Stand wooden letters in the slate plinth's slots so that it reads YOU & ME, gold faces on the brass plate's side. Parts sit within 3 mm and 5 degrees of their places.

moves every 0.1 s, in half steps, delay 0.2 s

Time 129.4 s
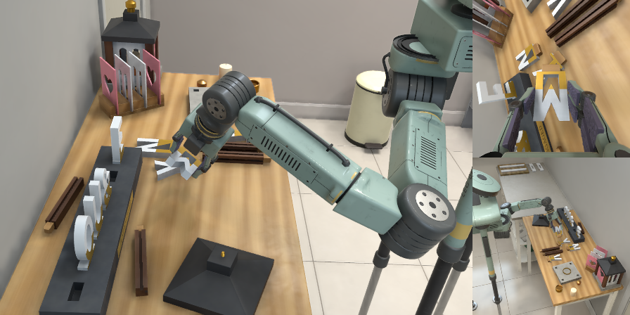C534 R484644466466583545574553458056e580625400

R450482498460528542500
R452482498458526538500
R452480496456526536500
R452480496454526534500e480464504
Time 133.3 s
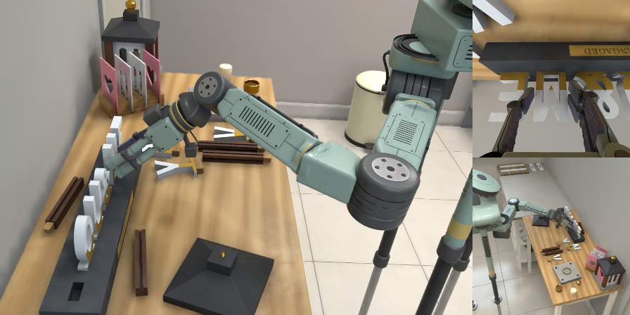C534 R452646464423563499501499400063e567615404

R506494500
R520484500
R534472500502498496500
R544464502506496490500
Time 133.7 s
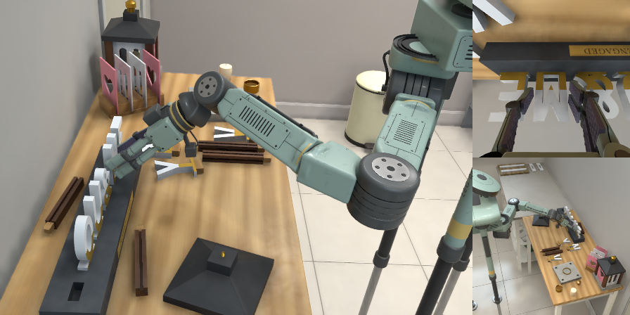C534 R453645464423563499501499400063e568614404

R544464502510494482460e514464494
R536474500516490474460e502460500
R528482502518486470460e486462508
R526486504518486468464e482466510
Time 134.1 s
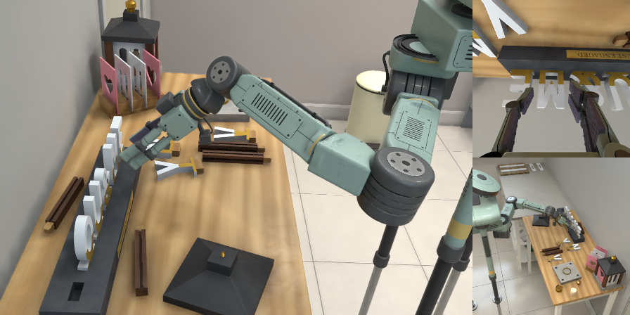C534 R462638464428570500504504400060e570608403

R520498508516486468500
R512512514516484466500
R504524518516482466500
R502528518514482466500
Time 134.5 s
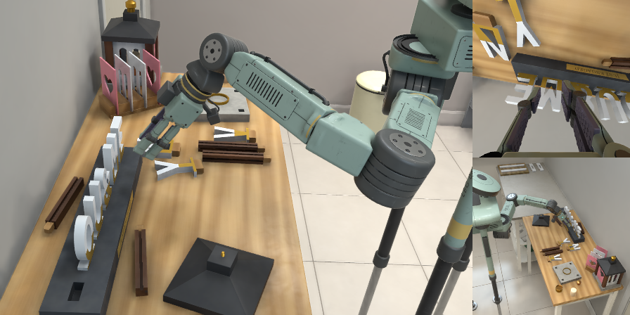C534 R467637465446584503517515403028e565603405

R504526518512482466500
R504526520510482466500
R504526520510482466500e456494528
R504526518508482466500
